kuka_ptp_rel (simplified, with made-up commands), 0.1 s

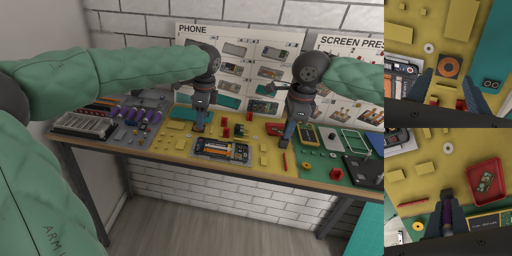R joints 102 8 -91 81 101 -92 -17, 786 194 58, 0 -1 -100, 100 2 0, 13. L joints -49 125 46 95 111 -80 -59, 796 468 42, 0 0 -100, 100 3 0, 51. Torso joints 442. Camera 190 362 488, 77 17 -62, 24 -97 3

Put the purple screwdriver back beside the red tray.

R: PTP_REL {A1 -0.04, A2 -0.10, A3 -0.03, A4 -0.07, A5 0.00, A6 -0.03, A7 0.03}
R: GRIP(33.9)
